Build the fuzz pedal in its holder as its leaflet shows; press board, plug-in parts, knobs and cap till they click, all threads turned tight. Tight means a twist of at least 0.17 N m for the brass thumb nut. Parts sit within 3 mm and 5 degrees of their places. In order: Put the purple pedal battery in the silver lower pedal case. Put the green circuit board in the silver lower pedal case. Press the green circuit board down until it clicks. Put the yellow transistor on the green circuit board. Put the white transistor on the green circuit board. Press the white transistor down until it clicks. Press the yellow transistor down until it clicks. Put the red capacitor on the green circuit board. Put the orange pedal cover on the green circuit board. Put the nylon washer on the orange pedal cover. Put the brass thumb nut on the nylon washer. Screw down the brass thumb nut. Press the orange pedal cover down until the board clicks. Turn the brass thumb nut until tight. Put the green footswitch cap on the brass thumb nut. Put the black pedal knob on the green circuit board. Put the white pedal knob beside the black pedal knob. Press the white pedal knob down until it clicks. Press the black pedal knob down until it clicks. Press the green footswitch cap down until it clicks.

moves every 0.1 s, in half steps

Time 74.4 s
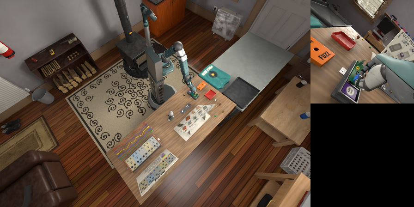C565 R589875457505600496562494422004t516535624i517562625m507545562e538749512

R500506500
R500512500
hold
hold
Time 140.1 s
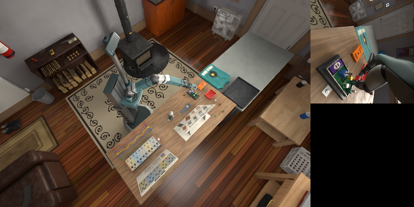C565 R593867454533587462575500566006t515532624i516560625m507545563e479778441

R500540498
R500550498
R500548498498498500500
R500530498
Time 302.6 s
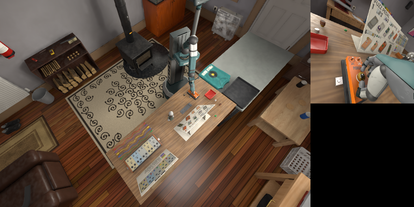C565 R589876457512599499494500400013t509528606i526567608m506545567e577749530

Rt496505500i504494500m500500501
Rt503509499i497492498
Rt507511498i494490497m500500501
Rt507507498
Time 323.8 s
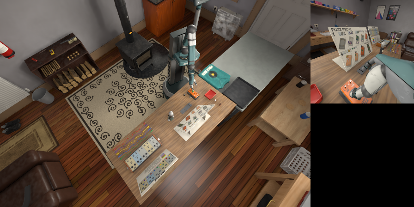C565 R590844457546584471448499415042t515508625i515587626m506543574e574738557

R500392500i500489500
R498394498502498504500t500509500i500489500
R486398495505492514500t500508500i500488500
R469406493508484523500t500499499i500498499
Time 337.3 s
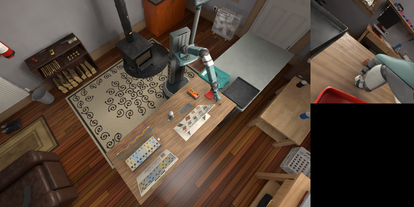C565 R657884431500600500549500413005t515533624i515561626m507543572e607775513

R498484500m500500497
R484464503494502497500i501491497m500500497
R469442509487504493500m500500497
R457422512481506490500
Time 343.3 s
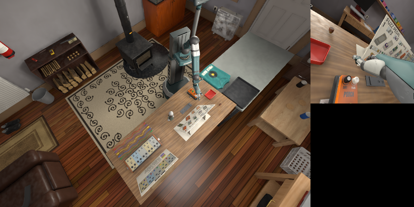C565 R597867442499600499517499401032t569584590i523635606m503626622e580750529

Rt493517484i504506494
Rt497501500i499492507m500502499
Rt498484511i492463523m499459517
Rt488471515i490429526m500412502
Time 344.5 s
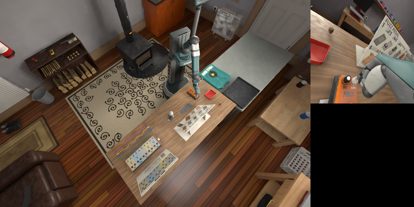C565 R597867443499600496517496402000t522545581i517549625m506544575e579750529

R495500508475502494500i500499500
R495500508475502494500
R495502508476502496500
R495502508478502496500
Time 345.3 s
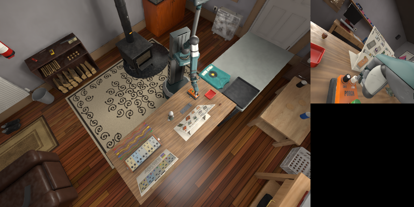C565 R596867444504595471514470406000t521544581i517548625m506544575e579750529

hold
hold
R500508500
R502512500502500500500
R502512500
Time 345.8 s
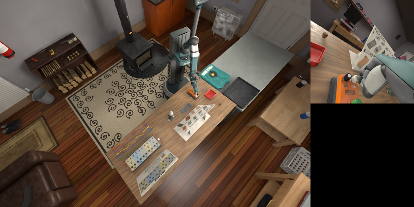C565 R596868444504596471514471405000t521544581i517548625m506544575e579751528

R500512500
R500512500
R500514500
R500518500
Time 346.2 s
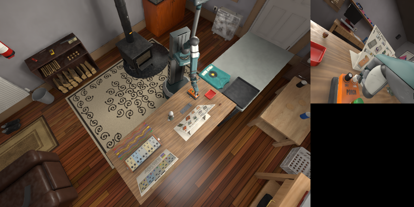C565 R596869444505596471514470405000t521544581i517548624m506544575e579751527

R498522500
R498526500
R500528500
hold
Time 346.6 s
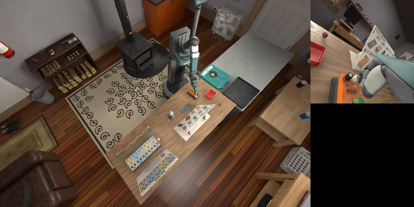C565 R596870444505595470514469406000t521544581i517547624m506544575e580752527

hold
R500506500
R500488502
R511484507502496502500
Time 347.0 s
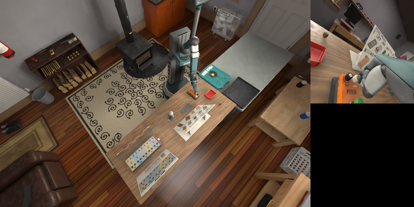C565 R596869444505596471514471405000t521544581i517548625m506544575e579751528

R522488518500494502500
R524496522500494500500
R522502518500494500500
R515504511
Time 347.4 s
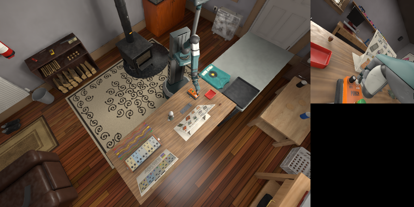C565 R600867448505596471518471406000t521544581i517548625m506544575e581749531

R506508503
hold
hold
hold
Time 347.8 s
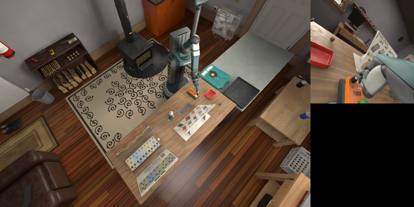C565 R601867449505596472519471406000t521544581i517548625m506544575e581749531

R500506502
R500512502
R500512500
R500512500
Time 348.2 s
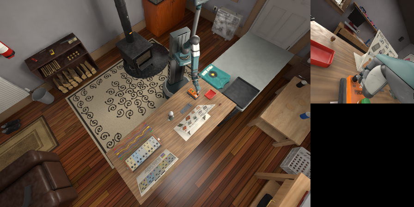C565 R601869449505596472519471406000t521544581i517548625m506544575e581750530

R500512500
R498514500
R498518500i500499500
R500522500
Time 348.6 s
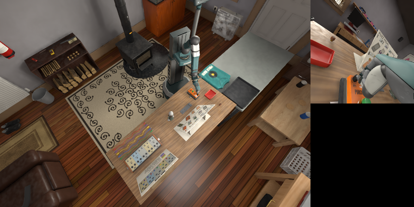C565 R601870449506595471519470406000t521544581i517548624m506544575e581750529

R500526500502500500500
R500528500
Ri500501501
Ri500502501
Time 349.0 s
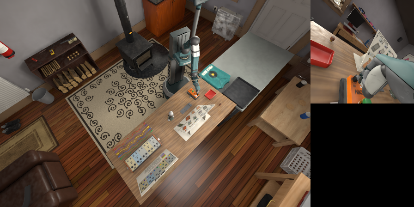C565 R601870449506595470518469407000t521544580i517547624m506544575e582751528

hold
Ri500501500
R500524500
R500506500
R496486504i499503501
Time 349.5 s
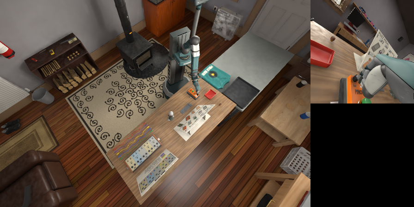C565 R601869449506596471518471406000t521544581i517549624m506544575e581750529

R483480513502504500500i499504501
R466482527500506500500i500499500
R455490534500508500500
R453494536500510500500i501496499
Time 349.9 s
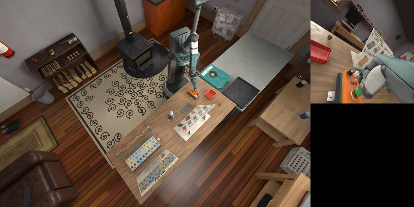C565 R594865455505596471514471405000t521544581i517549625m506544575e579746535

R459498532500508500500i500498499
R468502523500506500500
R479508512500504500500
R490510505i500500501
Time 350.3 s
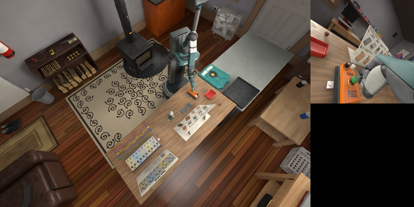C565 R588866459503596471510470405000t521544581i517547624m506544575e576745538

R498508500
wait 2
Ri500501500
hold
R500506500
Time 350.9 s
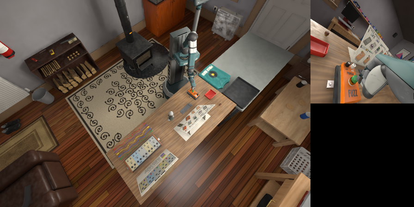C565 R588866459503596471510470405000t521544580i518546624m506544575e576745537

R500510498502500502500
R500512498i500502501
R500512500500500500500
R500512502
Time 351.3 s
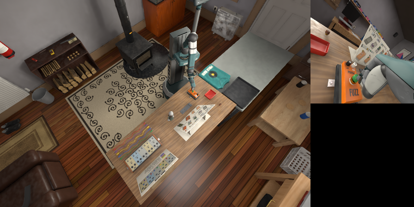C565 R588868459503596471510471405000t521544580i518546624m506544575e576746536

R500514502i499502501
R500518500
R500518498
R498518500
Ri499503501
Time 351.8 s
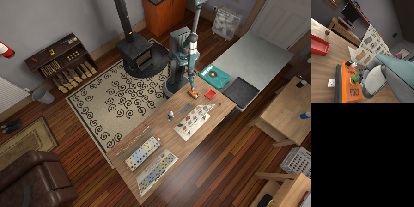C565 R588868459503595470510470405000t521544580i517546624m506544575e576746535

hold
hold
R498500500i499503501
R496482498
R481464494500504500500
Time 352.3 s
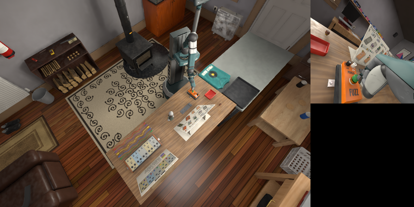C565 R588866459503596471510471405000t521544580i517549625m506544575e576745537

R465456493500508500500i500499500
R451448486500512500500
R442440483500514500500
R436438483500514500500i500499500
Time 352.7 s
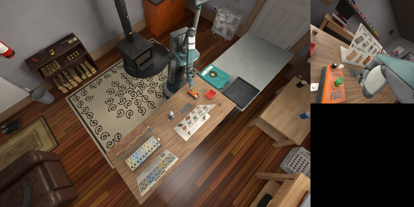C565 R579855456501596471502471404000t521544580i517548625m506544575e573741548

R434444484500514500500
R441454485500514500500
R451462488500510500500
R469478495500506502500
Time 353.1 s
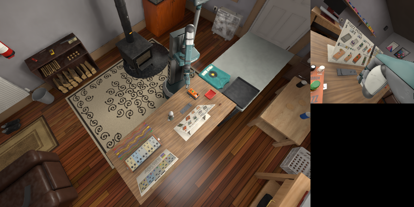C565 R567844453498596471492471405000t521544580i517547624m506544575e571738556

hold
hold
hold
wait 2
Rt500500502i499504501
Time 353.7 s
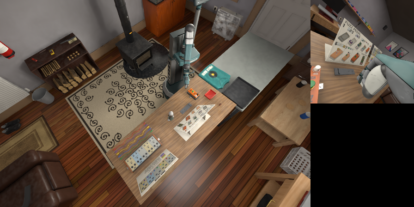C565 R565843453497596471492471405000t521544580i517547624m506544575e570738556

Rt499498517i498518504m500501511
Rt497482538i499537505m499509532
Rt494454541i503551501m498538547
Rt495449527i505544497m498560539
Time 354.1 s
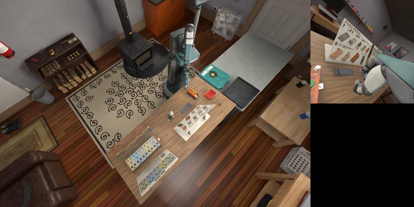C565 R565843453497596471492471405041t517518622i517586629m505562616e570738556

Rt497460508i504526496m499554520
Rt499480498i503513497m500530503
Ri501505498m500511499
hold
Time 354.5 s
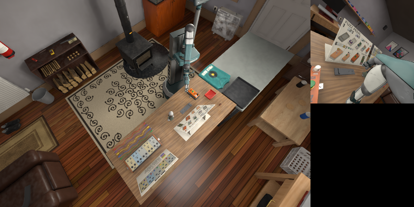C565 R565843453497596471492471405096t515489623i521603625m504605626e570738556

hold
hold
hold
hold
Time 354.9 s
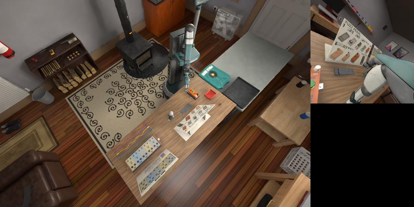C565 R565843453497596471492471405096t515488623i521601626m504606626e570738556

hold
hold
hold
